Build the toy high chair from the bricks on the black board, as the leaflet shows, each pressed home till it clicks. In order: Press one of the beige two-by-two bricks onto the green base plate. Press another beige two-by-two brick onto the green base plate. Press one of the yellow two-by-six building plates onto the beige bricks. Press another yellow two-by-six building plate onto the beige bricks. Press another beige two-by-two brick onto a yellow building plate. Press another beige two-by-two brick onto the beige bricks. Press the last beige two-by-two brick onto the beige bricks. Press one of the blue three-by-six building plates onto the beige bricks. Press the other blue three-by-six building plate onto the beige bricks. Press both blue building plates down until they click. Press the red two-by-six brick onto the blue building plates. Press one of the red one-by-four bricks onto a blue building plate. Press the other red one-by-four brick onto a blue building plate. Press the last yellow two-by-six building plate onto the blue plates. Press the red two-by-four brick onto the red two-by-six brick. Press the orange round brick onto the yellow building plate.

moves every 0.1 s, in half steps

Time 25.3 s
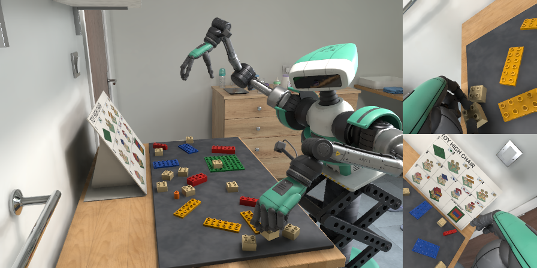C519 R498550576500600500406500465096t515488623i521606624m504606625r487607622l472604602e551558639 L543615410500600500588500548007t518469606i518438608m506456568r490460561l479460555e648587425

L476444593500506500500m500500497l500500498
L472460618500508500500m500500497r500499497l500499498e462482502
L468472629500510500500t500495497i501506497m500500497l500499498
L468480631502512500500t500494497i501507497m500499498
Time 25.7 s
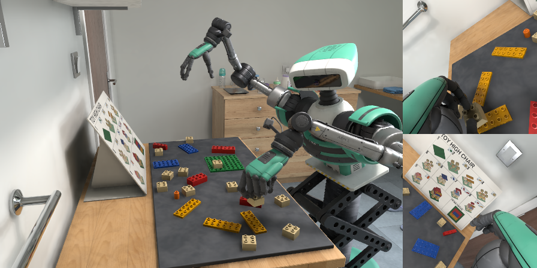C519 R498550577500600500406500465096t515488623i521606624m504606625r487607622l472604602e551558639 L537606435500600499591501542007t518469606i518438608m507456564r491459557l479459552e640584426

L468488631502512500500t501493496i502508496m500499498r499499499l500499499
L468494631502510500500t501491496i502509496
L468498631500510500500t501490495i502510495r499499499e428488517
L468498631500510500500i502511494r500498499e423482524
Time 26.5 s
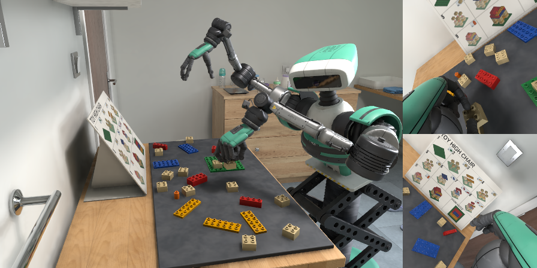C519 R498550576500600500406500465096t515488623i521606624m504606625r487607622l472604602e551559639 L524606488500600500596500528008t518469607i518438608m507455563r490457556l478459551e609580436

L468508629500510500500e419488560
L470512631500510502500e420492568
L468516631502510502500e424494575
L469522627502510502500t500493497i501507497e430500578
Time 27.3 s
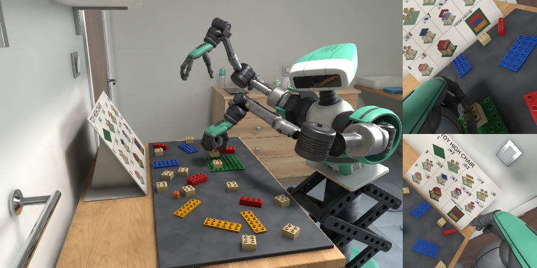C519 R498550577500600500406500465096t515488623i521606624m504606625r487607622l472604602e551558639 L513615532500600500598500517007t517469607i518438608m507455563r490457556l478459551e583579463

Lt501492497i502508496
L500502500t500495497i501506497
L502500500500502500500
hold
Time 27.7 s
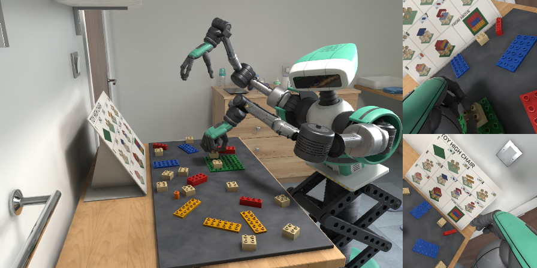C519 R498550577500600500406500465096t515488623i521606624m504606625r487607622l472604602e551558639 L513616533499600500599501517008t517469607i518438608m507455563r490457556l478459551e582580464

hold
L502504498498498500500
L501508496
L502508498498498500500
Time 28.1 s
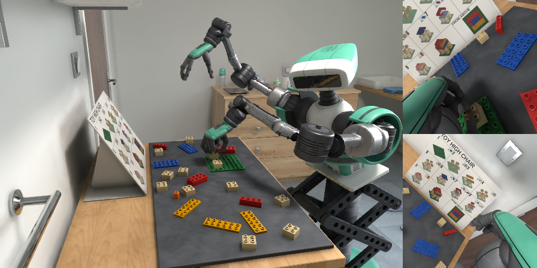C519 R498550576500600500406500465096t515488623i521606624m504606625r487607622l472604602e551558639 L513617532499600499598501517008t517469607i518438608m507455563r490457556l478459551e582580464

L500506498
L500504500
L500506500
L500516500501500496500
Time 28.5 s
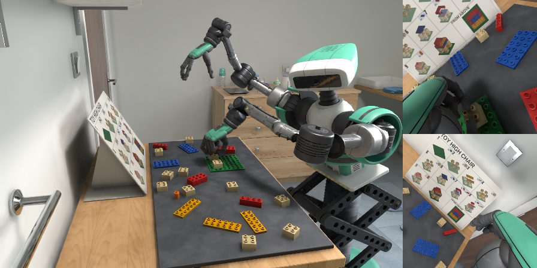C519 R498550576500600500406500465096t515488623i521606624m504606625r487607622l472604602e551558639 L513619532499600499598501518008t517469607i518438608m507455563r490457556l478459551e582581464

L500524500501500494500
L500532500502500489500t500494498i501508497
L500536500t501493497i502509497
L502536500497500505500t501491496
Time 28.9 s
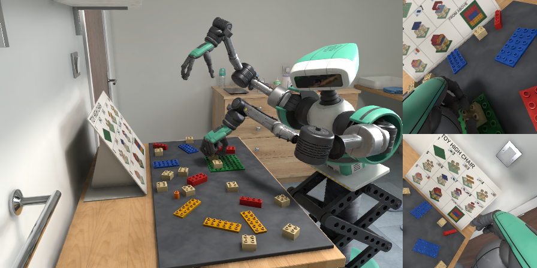C519 R499549576500600500407500465096t515488623i521606624m504606625r487607622l472604602e551558639 L513620532502600501598498518008t517469606i518437606m507455563r490457556l478459551e582582464

L504536501493500518500t501489496i501511497e507510484
L502536502497500507500t501489496i502512496e503506493
L498532498500500490500t502489497
L496518499
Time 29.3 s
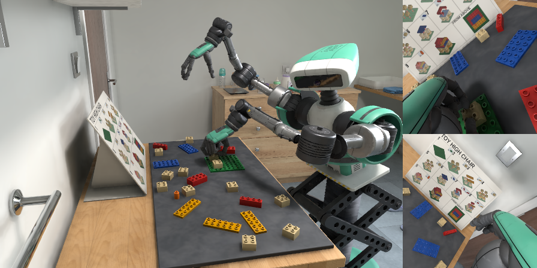C519 R499550577500600500406500465096t515488623i521606624m504606625r487607622l472604602e551559639 L513620532497600500598503518008t517469605i518436606m507455563r490457556l478459551e583582463

L498504500i502514496
L498500500
hold
hold
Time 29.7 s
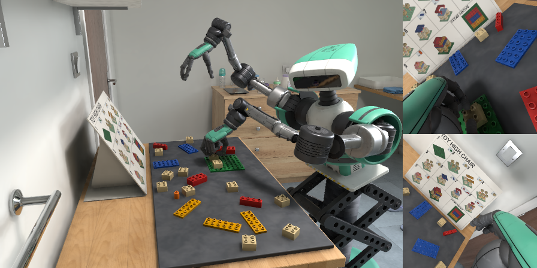C519 R498550576500600500406500465096t515488623i521606624m504606625r487607622l472604602e551559639 L513620532499600499598501518008t517469607i518438608m507455563r490457556l478459551e582581463

hold
L502502500t501490496i501509496
L502498500t500497499i500503499
L502488498t500501500i500499500
L502478489t500502500
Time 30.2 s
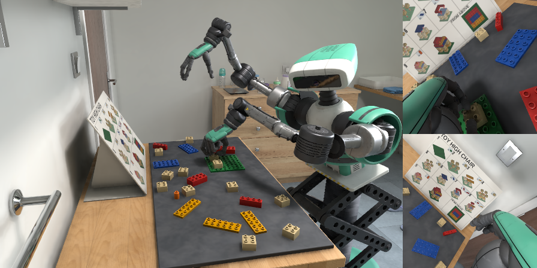C519 R498550577500600500406500465096t515488623i521606624m504606625r487607622l472604602e551558639 L513619532499600499598501518008t517470607i518438608m507455563r490457556l478459551e582581463

L506470462500502500500t500503500i500498500
L510470430500504500500t500502500i500497500m500501502r500501502l500501502
L515478397500506500500m500501506r500502504e555498423
L519484376500508500500m500502507r500503505l501502505e570504414
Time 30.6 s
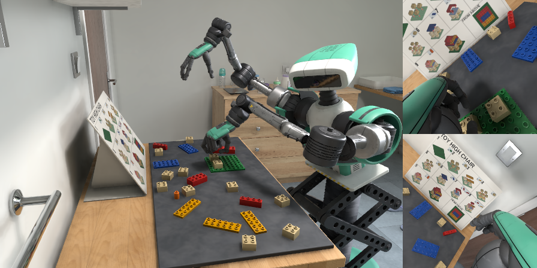C519 R498550577500600500406500465096t515488623i521606624m504606625r487607622l472604602e551558639 L515613519499600499599501516011t517472607i518435608m507456565r490458558l478459553e589580454

L520490363500508500500m500501507r500501506e584512411
L520494361502508500500m500500505l500500502e588518420
L520498363502508498500m500499504r500500504l500500502e588514433
L520500363500508498500r500500502e588514443
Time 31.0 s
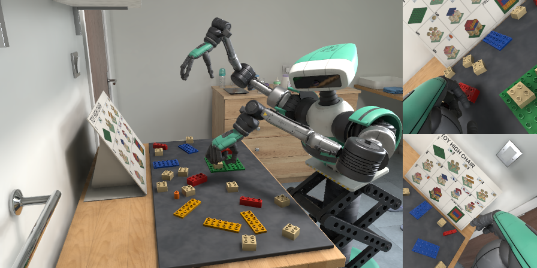C519 R498550576500600500406500465096t515488623i521606624m504606625r487607622l472604602e551558639 L519612491499600500600501509011t517472607i518435608m507457573r490459564l478460556e606582437

L520500363500508500500r500500502l501501503e584514454
L520502363500508500500r500500501l500500502e580514463
L520502363500506500500e574512470
L520504363500506498500e565510478
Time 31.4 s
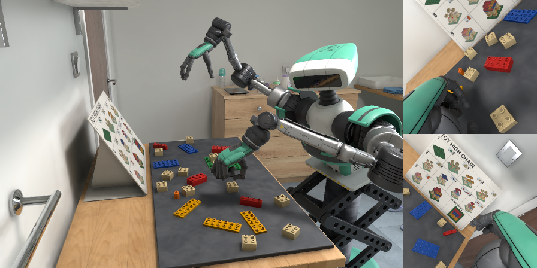C519 R498550576500600500406500465096t515488623i521606624m504606625r487607622l472604602e551558639 L523612463499600500600501504011t517472607i518434608m507457574r490460566l478461559e623585429

L519506363500508500500e556510484
L519504363498508500500
L520508363498508500500
L520508363500508500500
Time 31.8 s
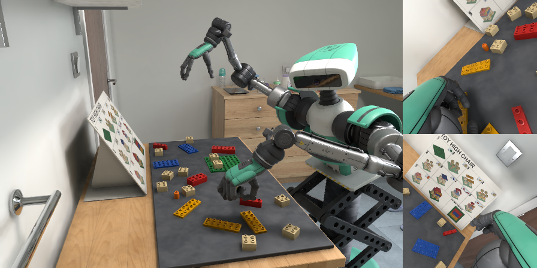C519 R498550576500600500406500465096t515488623i521606624m504606625r487607622l472604602e552558639 L527613435500600500600500498011t517472607i518434608m507457574r490460566l478461559e633587426

L519512367500508498500
L519510377498506498500
L513512407498504500500
L510512439498504500500
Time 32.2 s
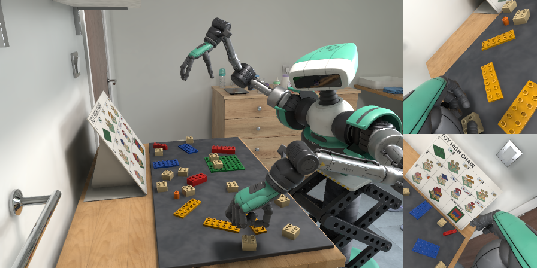C519 R498550576500600500406500465096t515488623i521606624m504606625r487607622l472604602e551558639 L531616411500600501600500494011t517472607i518434608m507457574r490460566l478461559e633589426

L504508471e498496500
hold
hold
hold
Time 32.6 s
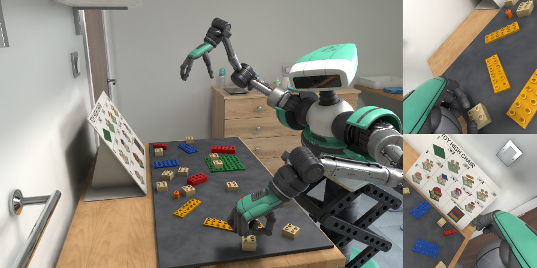C519 R498550576500600500406500465096t515488623i521606624m504606625r487607622l472604602e551559639 L531617407500600500600500493011t517472607i518434608m507457574r490460566l478461559e633588426

L500506500
L498514500
L496520501
L498518502
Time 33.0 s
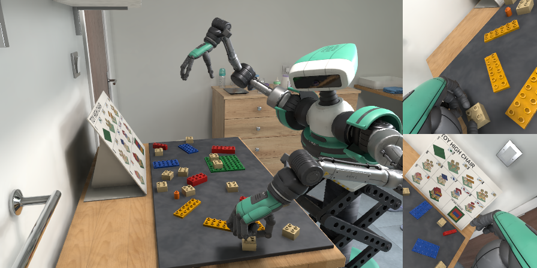C519 R498550576500600500406500465096t515488623i521606624m504606625r487607622l472604602e551559639 L531619407500600500600500493011t517472607i518434608m507457574r490460566l478461559e633589426

L500514502
L502508500
hold
hold
Lt501497500i500503500
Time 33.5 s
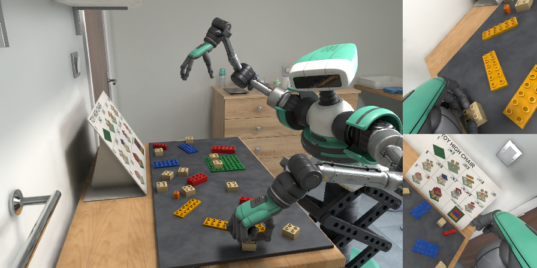C519 R498550577500600500406500465096t515488623i521606624m504606625r487607622l472604602e551558639 L531621407500600500600500493011t517472607i518435608m507457574r490460566l478461559e633589426

Lt500495500i500505500
hold
Lt500497500i500499500
Lt501499498i501503498
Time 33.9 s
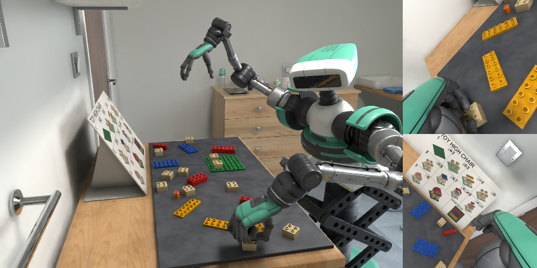C519 R498550577500600500406500465096t515488623i521606624m504606625r487607622l472604602e551559639 L531621407500600500600500493007t517468607i518436608m507457574r490460566l478461559e633589426

Lt501495497i501507497m500500497r500500498l501500498
Lt501491495i502511495r500500497
Lm500500497l501499497
L500498500t501489495m500500497r500500497
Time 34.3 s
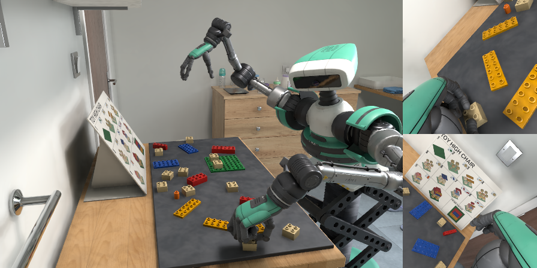C519 R498550577500600500406500465096t515488623i521606624m504606625r487607622l472604602e551559639 L531621407500600500600500493007t518469606i518437607m507456571r490460563l479460557e633590426

L501488504t501493497i501507497m500500497r500500497l501500498
L500478512t500496498i500504498m500500497r500500497l500500498
L500468539500498500500m500500497r500500497l500500498
L500466569500496500500m500500497l500500498
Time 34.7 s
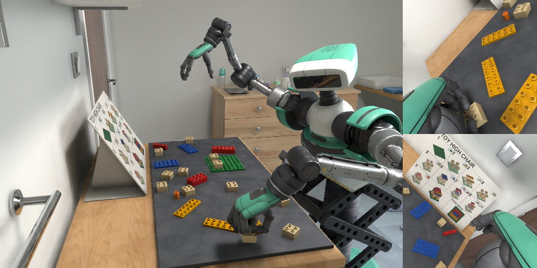C519 R498550576500600500406500465096t515488623i521606624m504606625r487607622l472604602e551559639 L531617412500600500600500494007t517469606i518437607m507456567r490460560l479460554e634589426

L501468604500494500500t500495498i501506498m500500497r500499497l500499498
L502476626502492500500t500494497i501507497m500500497l500499498
L500484639502490500500t501492497i502508497m500499498e502488500
L501488641502490500500t501491496i502509496r499499499l500499499
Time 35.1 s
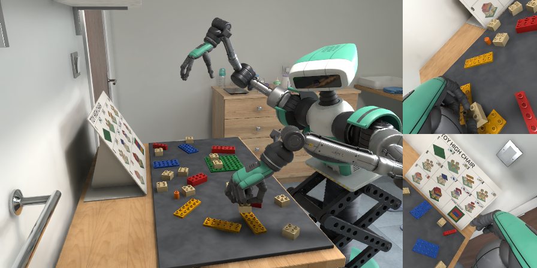C519 R498550576500600500406500465096t515488623i521606624m504606625r487607622l472604602e551559639 L531613437500600500600500500007t517469607i518438608m507456563r490459557l479459552e636587426

L501490641502492500500t501490495i502510495m500499499l500499499
L503492640502492500500t501488494i502511494
L503496640502492500500i502512494r500499499
L501498641502490500500e440484517
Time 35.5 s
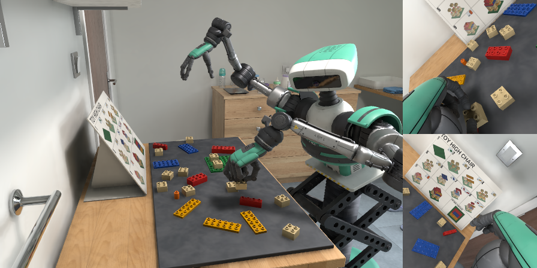C519 R498550576500600500406500465096t515488623i521606624m504606625r487607622l472604602e551559639 L531611462500600500600500505008t517469607i519438608m507455563r490458556l478458551e629586427

L501500641502490500500r500499499
L501500641500492500500
L503504640502492498500
L500504639502492500500e408480550
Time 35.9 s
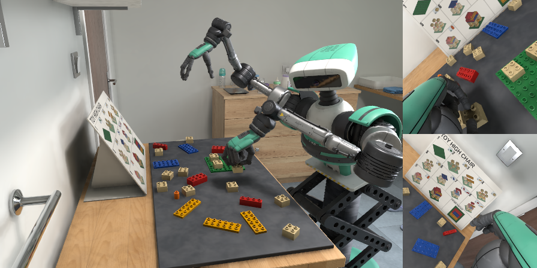C519 R498550576500600500406500465096t515488623i521606624m504606625r487607622l472604602e551558639 L532612491500600500599500512008t517469607i519438608m507455563r490457556l478458551e613583433

L501508635502490500500
L503512624500492500500
L503518593500494500500
L500520557
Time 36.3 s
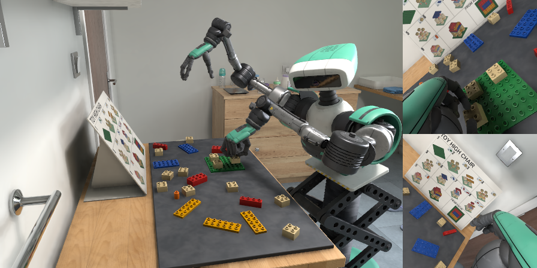C519 R498550577500600500406500465096t515488623i521606624m504606625r487607622l472604602e551558639 L532614516500600500599500517008t517469607i519438608m507455563r490457556l478458551e597580445

L499514525502498500500
Lt501492496i501508496
Lt500495498i500506497
hold
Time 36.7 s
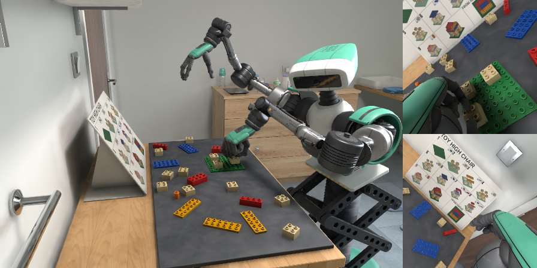C519 R498550576500600500406500465096t515488623i521606624m504606625r487607622l472604602e551558639 L532616519500600501598499518008t517469607i518438608m507455563r490457556l478458551e594581447

L502500500
L502504500496498503500t501495497
L502508498495498505500
L502510498
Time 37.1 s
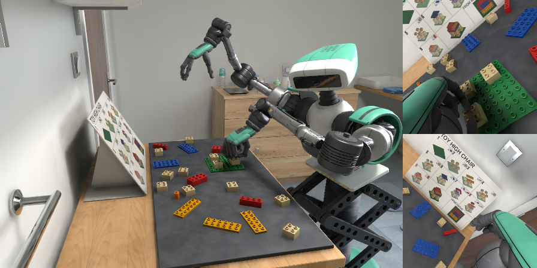C519 R498550577500600500406500465096t515488623i521606624m504606625r487607622l472604602e551559639 L532617519498600499598502519008t518469607i518438608m507455563r490457556l478458551e594581447

L502508500
L502506500
L500506500
L500516500499500496500
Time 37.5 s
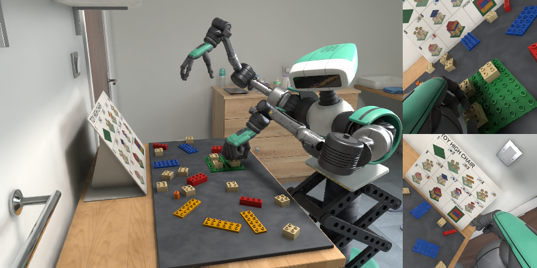C519 R498550576500600500406500465096t515488623i521606624m504606625r487607622l472604602e551558639 L532619519498600499598502519008t518469606i518438608m507455563r490457556l478458551e594582447

L500526500500500492500t500494497i501506497e496504503
L500534500502500489500i501508497
L500536498500500492500t501492497i502509496
L502536498497500505500t501491496i502510497
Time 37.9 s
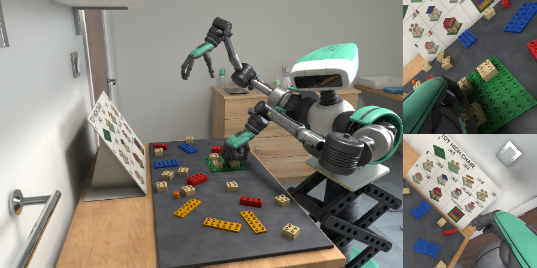C519 R499549577500600500406500465096t515488623i521606624m504606625r487607622l472604602e551559639 L532620519501600499598499519008t517469605i518437606m507455563r490457556l478458551e594582447

L504536499495500517500t501490496i502511497
L502534500497500507500t501489496i502513496
L498532498500500488500
L496516499t501490498
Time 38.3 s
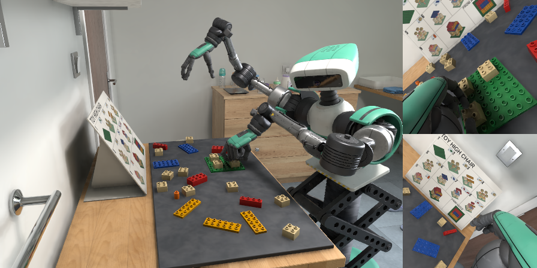C519 R499550577500600500406500465096t515488623i521606624m504606625r487607622l472604602e551559639 L532620519497600498598503519008t517469604i518436606m507455563r490457556l478458551e595582447

L498502498501500494500
L500500498
hold
hold
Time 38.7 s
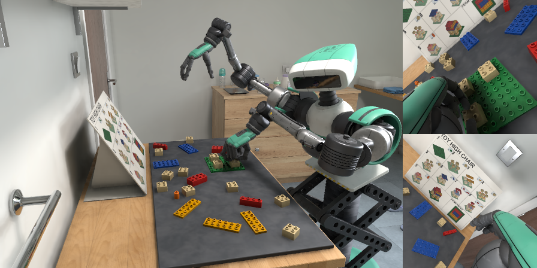C519 R498550577500600500406500465096t515488623i521606624m504606625r487607622l472604602e551559639 L532620519498600499598502519008t517469606i518438608m507455563r490457556l478458551e594582447

hold
L500502500t501491496i502509496
L500498498t500497499i500503499
L501488496t500501500i500499500
L502478491498502500500t500502500e509484494
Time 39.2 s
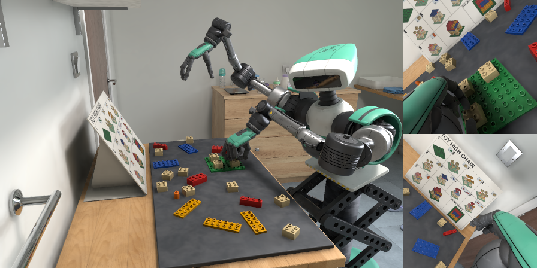C519 R498550576500600500406500465096t515488623i521606624m504606625r487607622l472604602e551559639 L532618518498600499598502519008t517470606i518437608m507455563r490457556l478458551e595582447

L508470470500508500500t500503501i500498500e528484478
L517470443500514500500t500502500i500497500m500501503r500501502l500501501
L524478409502522500500m500501507r500503503l500500503
L529484386500528500500m500502507r500502506l500501503
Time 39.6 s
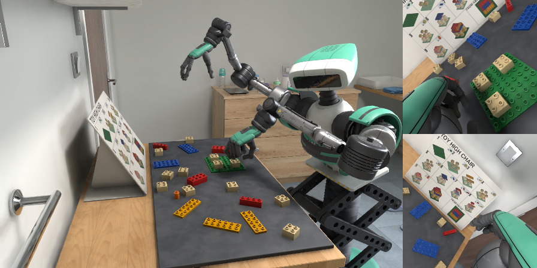C519 R498550577500600500406500465096t515488623i521606624m504606625r487607622l472604602e551559639 L535613505498600499600502507011t517472606i518434608m507456567r490459558l478459553e605581438

L533490373500532498500m500500506r500501504l501502506
L535492372500534498500m500500505e632518446
L535496374500534500500r500500502l500500503e629516461
L533498373500532500500r500500502l500500502e617512476
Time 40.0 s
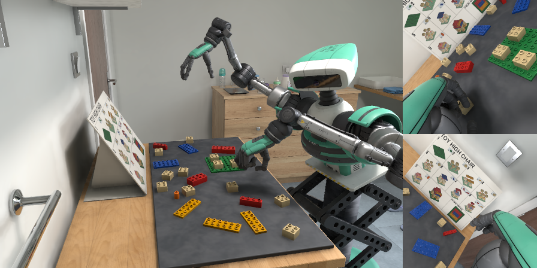C519 R498550577500600500406500465096t515488623i521606624m504606625r487607622l472604602e551558639 L543612479498600499599502483011t517472606i518434608m507457573r490460563l478460558e631585427

L533504373500532498500r500500502
L532502371500532498500r500500502
L534506370500532498500m500500501r500500502
L534506370500534500500r500500502
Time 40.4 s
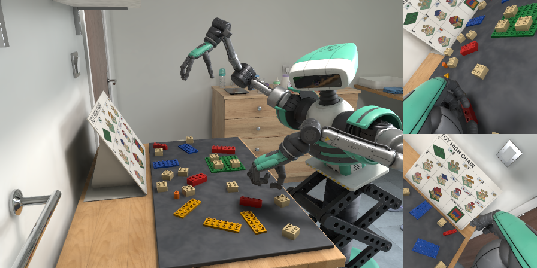C519 R498550577500600500406500465096t515488623i521606624m504606625r487607622l472604602e551558639 L549613453499600500592501462011t517472606i518434608m507457574r490460565l478460559e649587425

L533508373500534500500
L533510375498532498500
L532512379498532498500
L528512390498530498500
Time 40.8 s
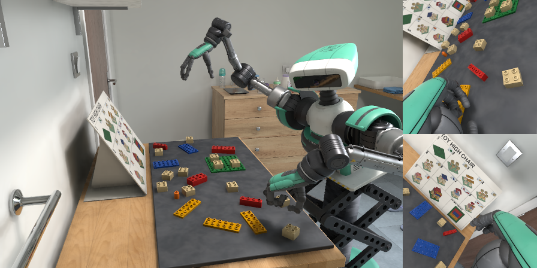C519 R498550576500600500406500465096t515488623i521606624m504606625r487607622l472604602e551558639 L556615427500600501581501442011t517472606i518434608m507457574r490460566l478460559e653588425

L521514416498522498500
L513514446498514498500
L507510474
hold
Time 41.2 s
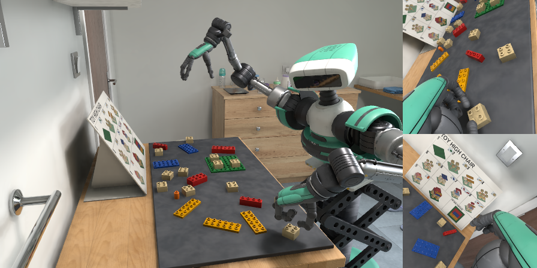C519 R498550576500600500406500465096t515488623i521606624m504606625r487607622l472604602e551558639 L559617417500600500576500435011t517472606i518434608m507457574r490460566l478460559e651589425

L500498502500502500500
L500498502
hold
L500502500
L498508502
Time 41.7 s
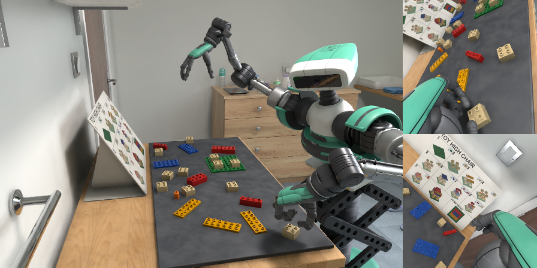C519 R498550576500600500406500465096t515488623i521606624m504606625r487607622l472604602e551558639 L559617417500600500575500434011t517472606i518434608m507457574r490460566l478460559e650589425

L497514505500502500500
L498518502
L500518502
L500514500
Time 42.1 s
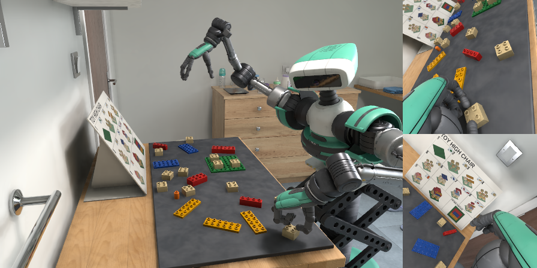C519 R498550576500600500406500465096t515488623i521606624m504606625r487607622l472604602e551558639 L558620418500600500575500434011t517472606i518434608m507457574r490460566l478460559e651590425

L500508500
hold
Li499500500
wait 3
Lt500497500i500502500
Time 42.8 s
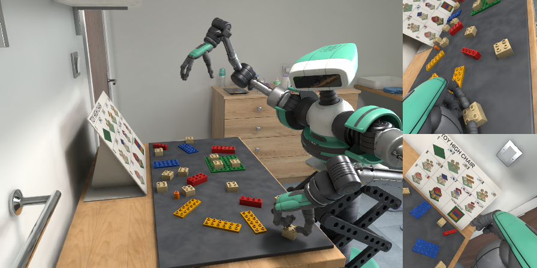C519 R498550577500600500406500465096t515488623i521606624m504606625r487607622l472604602e551558639 L558621418500600500575500434011t517472606i517434607m507457574r490460566l478460559e651590425

Lt500495500i500505500
hold
Li500504500
Lt500500499i500502499
Lt501495497i501506497m500500497r500500498l501500498
Lt502491495i502510495r500500497
